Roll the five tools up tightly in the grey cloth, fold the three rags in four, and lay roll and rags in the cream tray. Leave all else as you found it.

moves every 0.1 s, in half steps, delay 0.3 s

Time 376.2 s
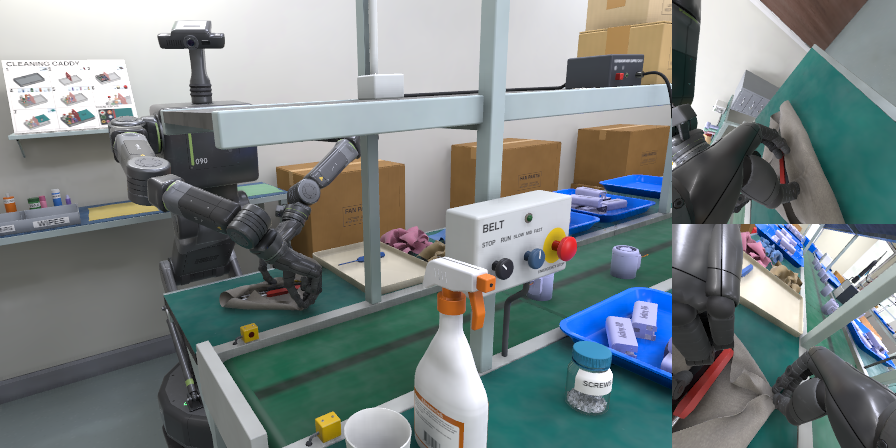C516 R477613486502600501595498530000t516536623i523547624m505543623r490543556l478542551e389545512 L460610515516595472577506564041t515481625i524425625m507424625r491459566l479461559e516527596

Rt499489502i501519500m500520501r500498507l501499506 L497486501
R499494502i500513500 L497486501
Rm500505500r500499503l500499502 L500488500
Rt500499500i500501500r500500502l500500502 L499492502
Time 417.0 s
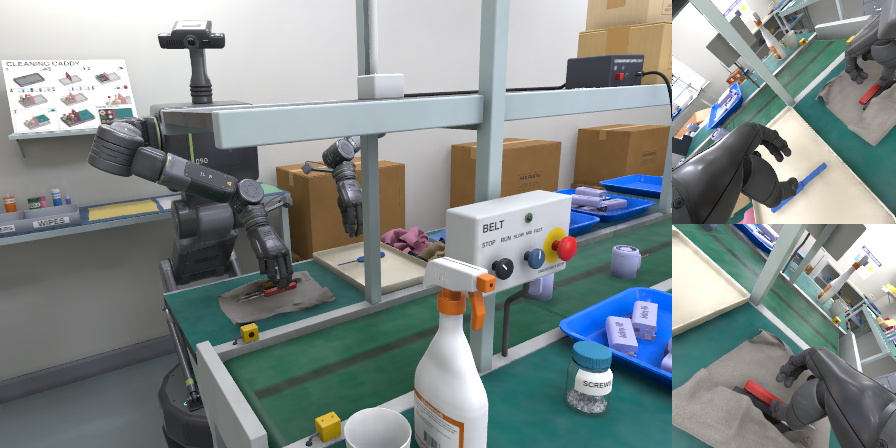C516 R460610506500600500558500418025t515527624i524567625m506567625r490540567l479539560e377527504 L507592551501600498463502593031t515476624i524430625m506430625r490460566l479461560e528526646

R499504497 L517506511500494500500
R499504497 L517508511500494500500
R499506497 L514510507
R499508497 L511512505501498498500
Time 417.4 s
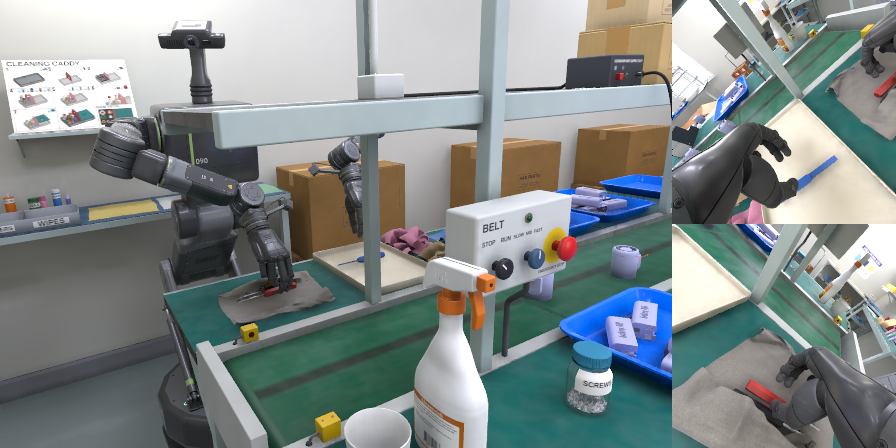C516 R460611506500600500558500418025t515527624i524567625m506567625r490540567l479539560e377528504 L511594553501600498458502591031t515477624i524430625m506430625r490460566l479461560e528526649

R502504496 L508512506501498498500
R502504496 L505512507500498500500
L504510506500498500500
R498502499 L503508504500498500500
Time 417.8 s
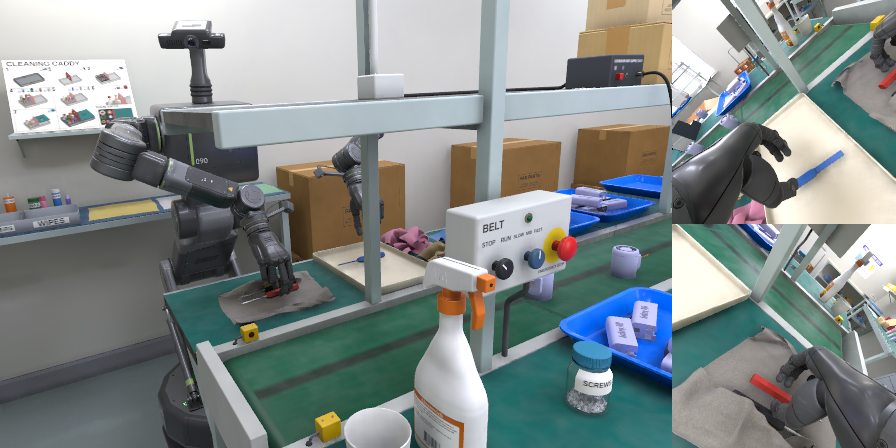C516 R460613505500600500558500418025t515527624i524567625m506567625r490540567l479539560e377529504 L515596555501600498456502590031t515477624i524430625m506430625r490460566l479461560e527527650

hold
hold
hold
hold
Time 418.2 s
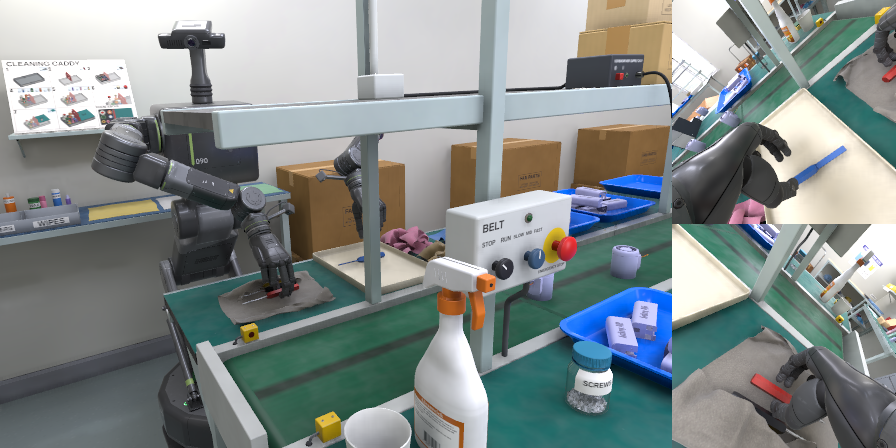C516 R461614505500600500558500418025t515527624i524567625m506567625r490540567l479539560e378530504 L516599556501600498455502589031t515477624i524430625m506430625r490460566l479461560e527528651

hold
hold
L498496499
hold
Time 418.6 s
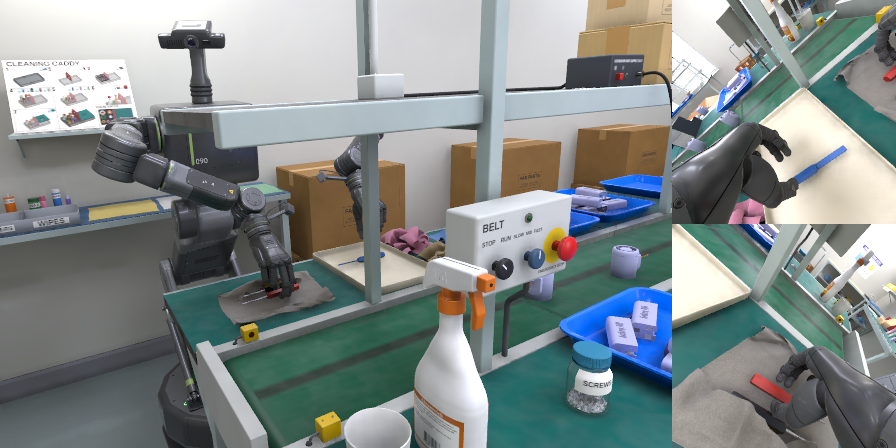C516 R461614505500600500558500418025t515527624i524567625m506567625r490540567l479539560e378530504 L516599555501600499455502589031t515477624i524430625m506430625r490460566l479461560e527528651

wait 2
L497504501
L497512501
L495522502500498500500
L495528502
L496530500500496500500e502506487
L497532501e501506485
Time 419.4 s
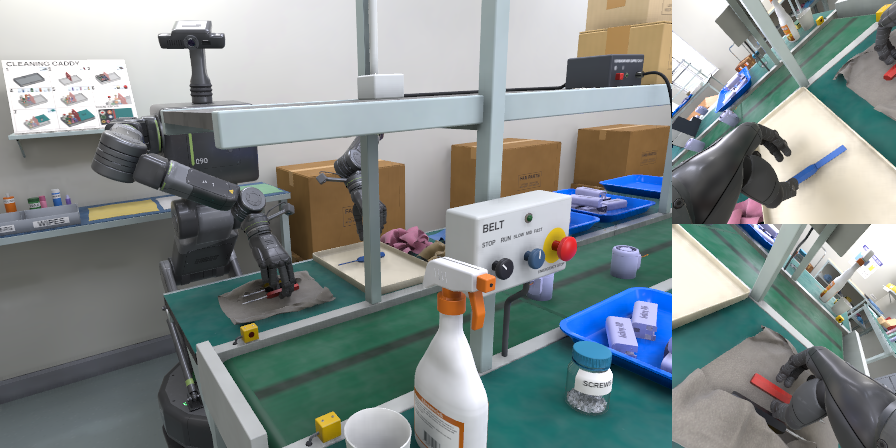C516 R461614505500600500558500418025t515527624i524567625m506567625r490540567l479539560e378530504 L516601555501600499454502589031t515477624i524430625m506430625r490460566l479461560e527529650

L497530501
L495530502500498500500
L496526500
L496518500
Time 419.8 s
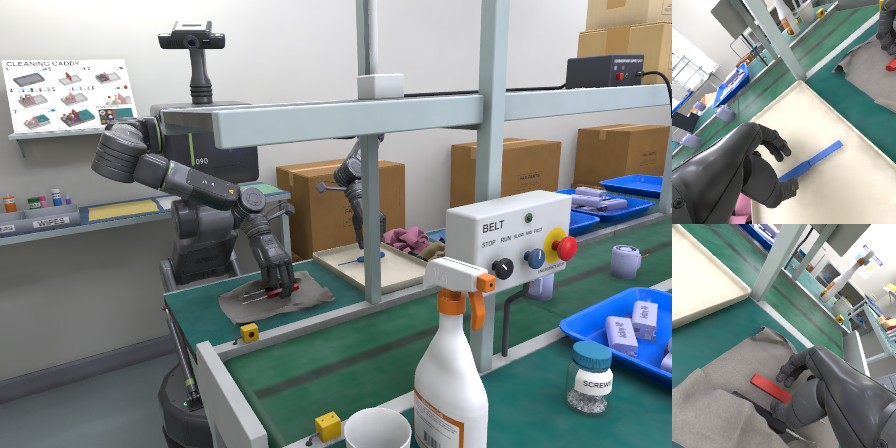C516 R461614505500600500558500418025t515527624i524567625m506567625r490540567l479539560e378530504 L515608555501600499453502588031t515477624i524430625m506430625r490460566l479461560e528530647

L497508501
hold
hold
hold
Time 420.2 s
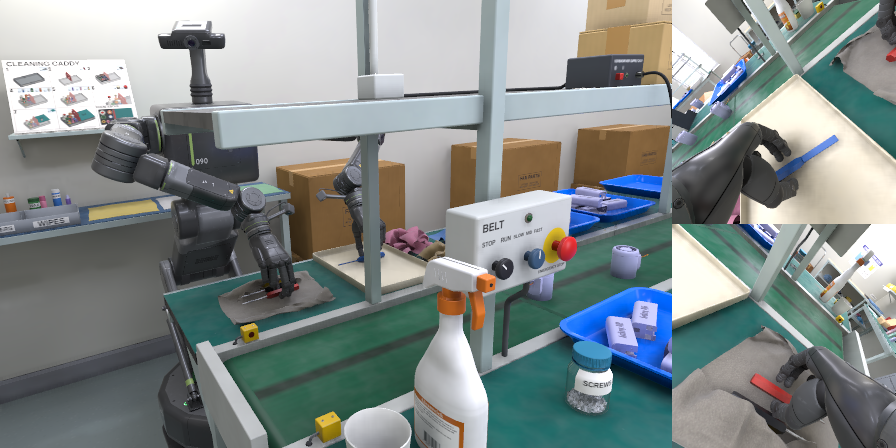C516 R461614505500600500558500418025t515527624i524567625m506567625r490540567l479539560e378530504 L515612555501600499452502588031t515477624i524430625m506430625r490460566l479461560e528532646

Rt500504500i500496500m500496500 Lt500495500i500504500m500505500
Lt500490500i500510500m500511500
Rt500504500i500495500m500496500 Lt500490500i500511500
Rt500504500i500495500m500496500 Lt500497500i500501500m500501500
Rm500496500 Lt500502500i500501500m500501500
Rt500501500 Lt500497499i500502500m500503499
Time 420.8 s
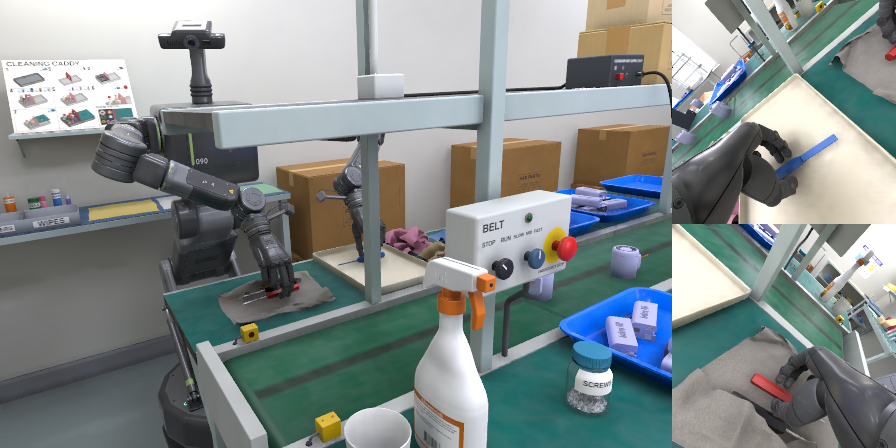C516 R461614505500600500558500418018t515530624i524563625m506563625r490540567l479539560e378530504 L515612555501600499452502588019t515470624i524436625m506437625r490460566l479461560e528532646

Rt500505498i500498499m500499499r500500499 Lt501490498i499506499m500507498r500500497l500500498
Rt501512496i499495498m500496498r500500497l501501498 Lt501484495i499508497m500508496l501500497
Rt502517494i499493497m500494497 Lr500500497
Rr500500497l501501497 Lt501485495i499508498m499508497r500500497l501499497
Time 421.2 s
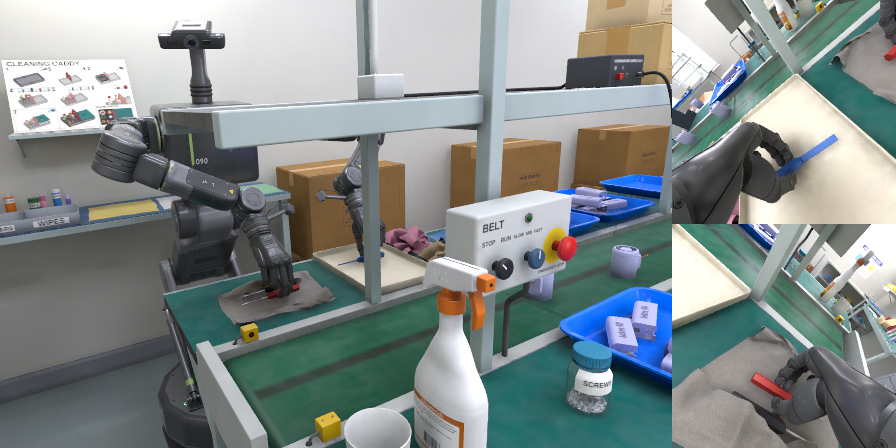C516 R461614505500600500558500418014t515531625i524560626m506560625r490540567l479539560e378530504 L515612555501600499452502588014t515469624i524439625m506440625r490460566l479461560e528532646

Ri499492498m499493497r500500497 Lr500500497
Rt501514496r500500497l500500498 Ll500500498
Ri498491497r500500497l500500498 Lt501485495r500500497l500500498
Rr500500497l500500498
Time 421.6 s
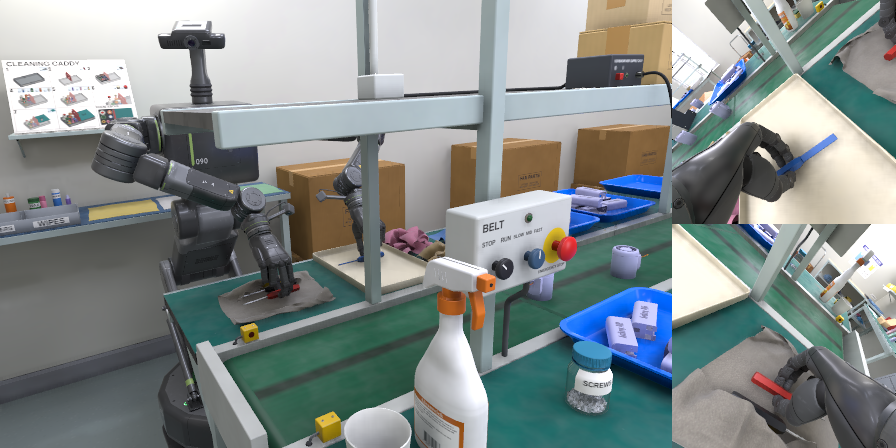C516 R461614505500600500558500418012t515534623i524560625m506561625r490540563l479540557e378530504 L515612555501600499452502588011t515467624i524440625m506441625r490460562l479460556e528532646

Lr500499497l500499498
Rt502515495i499492497m500493497r500501497l500501498
hold
Lr500499498l500499498
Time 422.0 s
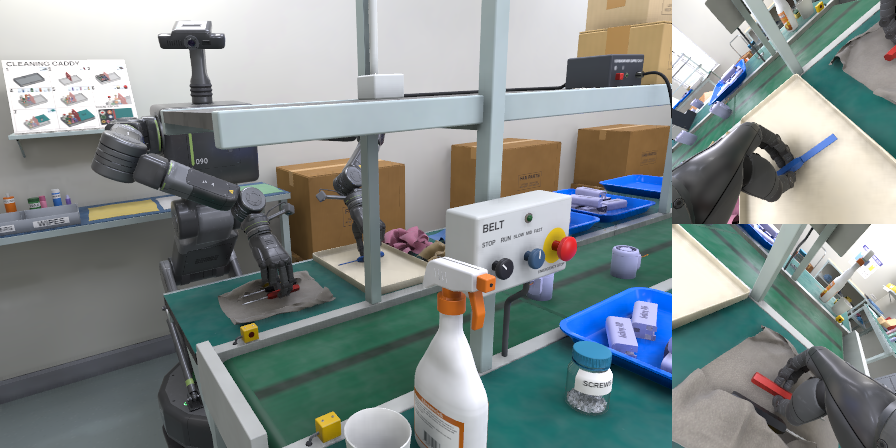C516 R461614505500600500558500418012t515533624i523559625m506560625r490540560l479540554e378530504 L515612555501600499452502588011t515467624i524440625m506441625r490460559l479460554e528532646

Rr499501499l500501498
hold
Li498508497r499498499
Rr500501499
hold
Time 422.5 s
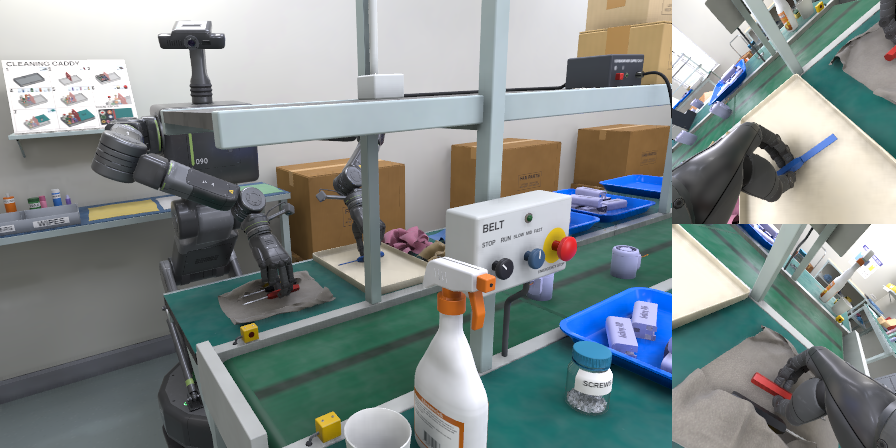C516 R461614505500600500558500418012t515533624i524559625m506560625r490542557l478542551e378530504 L515612555501600499452502588011t515467624i523441625m506441625r490457556l478458551e528532646

R498496499
R498492499 L500492500
R498484499 L500486500
R497476501e498480499 L497476501
R497470501 L496472500
R496468503 L497468501
R493472505 L496470500
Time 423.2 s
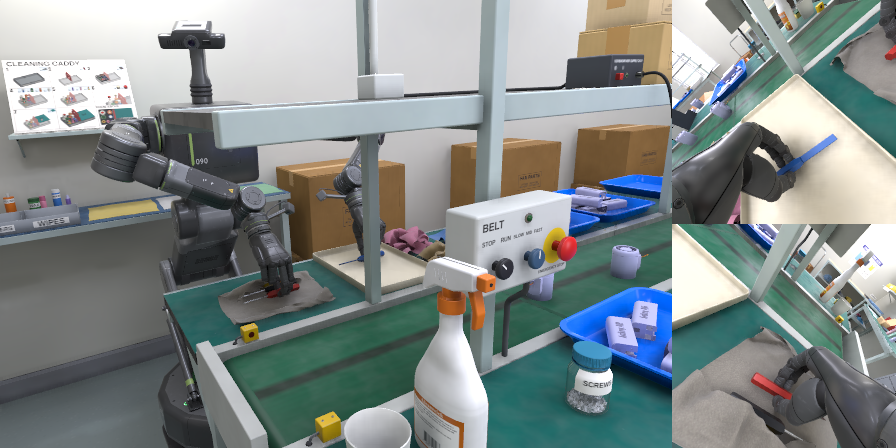C516 R461612505500600500558500418012t515533624i524559625m506560625r490542556l478542551e377528504 L515611555501600499452501588011t515467624i523441625m506441625r490457555l478458551e528532647

R488476514 L493470496
R482484527 L488472494
R478490534 L486474493
R474492538e496490498 L483476494
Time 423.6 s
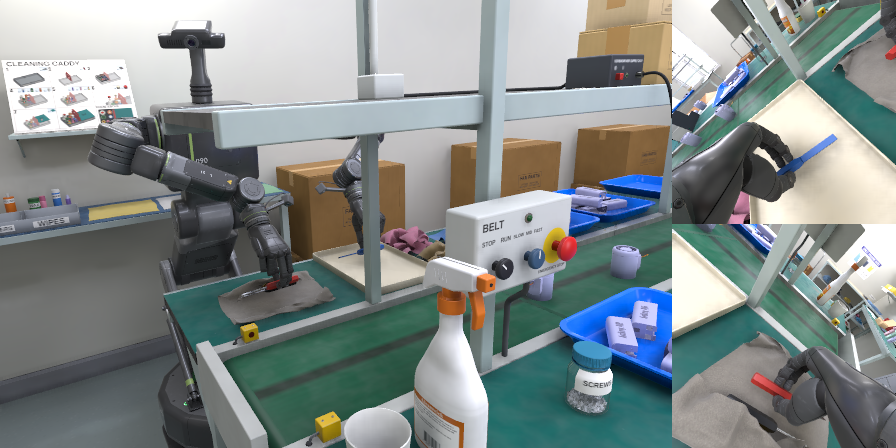C516 R460606505501600500558500418012t515533624i524559625m506560625r490542556l478542551e376525504 L515606555501600499452502588011t515467624i523441625m506441625r490457555l478458551e528530648

R474494538 L482476491
R475496536 L480478490
R480498530 L479482489
R485502521 L477488488
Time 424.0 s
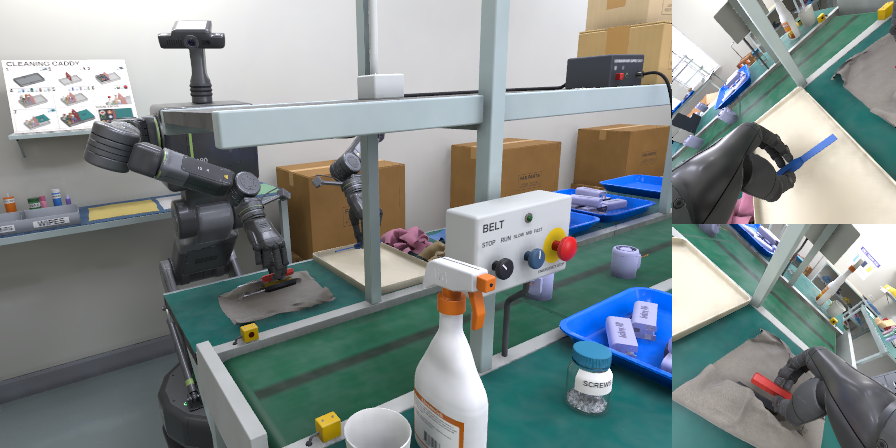C516 R456605512501600500558500418012t515533624i524559625m506560625r490542556l478542551e375523503 L512601554501600499452502588011t515467624i523441625m506441625r490457555l478458551e528529646

R487506516 L473492486e500496473
R488506514 L473492486e499496470
R490504511 L477494488e499498475
R494502508 L482496491
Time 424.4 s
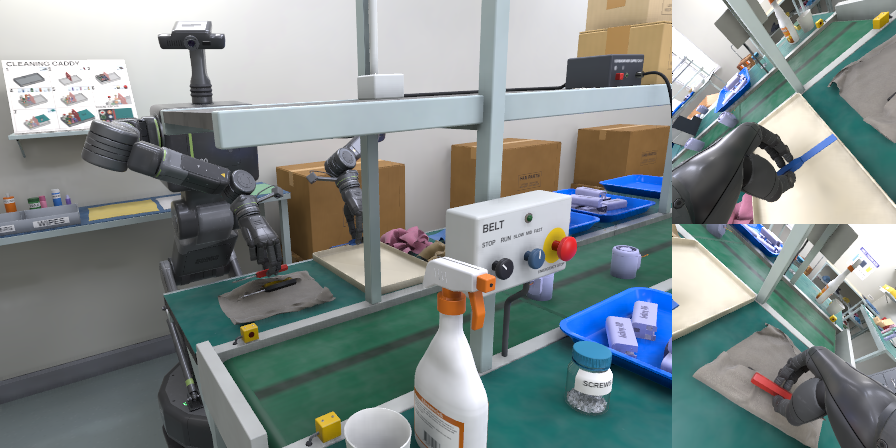C516 R453605517501600500558500418012t515533624i524559625m506560625r490542556l478542551e374524503 L508598551501600499452502588011t515467624i523441625m506441625r490457555l478458551e528528643

R495500504
L494496499
hold
hold
